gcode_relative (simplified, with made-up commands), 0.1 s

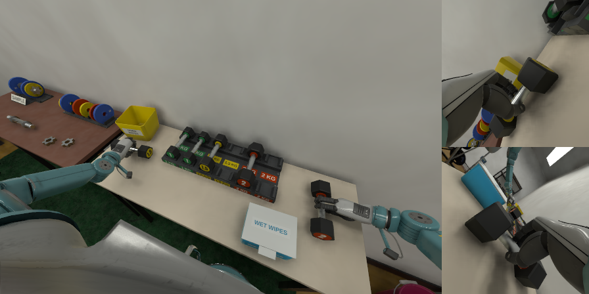R 468 -223 31, 25 46 -85, -3 88 47, 16, tips 15 33 123, 21 62 125, 4 64 125. L 417 624 28, 42 40 -81, -86 -12 -50, 16, tips 15 -33 124, 21 -63 125, 4 -65 125. Base. Head 23 49. Camera 121 31 621, 61 26 -75, 39 -92 0

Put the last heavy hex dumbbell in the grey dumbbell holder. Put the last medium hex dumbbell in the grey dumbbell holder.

T1 G91 G1 X0.2 Y0.6 Z12.8 A0.0 B0.0 C0.0 S1.0
T2 G91 G1 X0.6 Y-0.9 Z14.2 A0.0 B0.0 C0.0 S1.2
